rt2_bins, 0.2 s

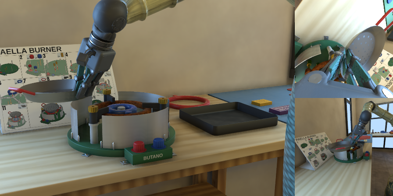R 701 273 166, 46 13 -88, 84 24 48, 6. Base. Camera -290 748 406, 80 -55 -24, -57 -82 0

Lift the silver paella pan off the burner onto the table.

0 137 161 113 127 128 154 255 128 128 128
